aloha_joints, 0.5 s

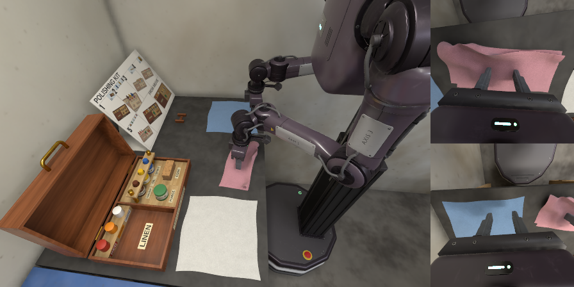R joints -34 6 -9 123 3 -89 3, 275 -192 892, -1 0 -100, -7 100 0, 43. L joints -9 0 -43 94 62 -83 -28, 313 42 833, 0 0 -100, 16 99 0, 48. Torso joints 886. Base. Camera 295 560 1508, 15 -66 -74, -99 -16 -5
[-0.162, 0.004, -0.747, 1.633, 1.074, -1.452, -0.492, 0.44, -0.588, 0.098, -0.150, 2.149, 0.056, -1.560, 0.047, 0.39, 0.886, 0.000, 0.000, 0.000]

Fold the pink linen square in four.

[-0.168, -0.003, -0.738, 1.628, 1.071, -1.443, -0.490, 0.28, -0.587, 0.097, -0.149, 2.149, 0.056, -1.561, 0.047, 0.39, 0.886, 0.000, 0.000, 0.000]
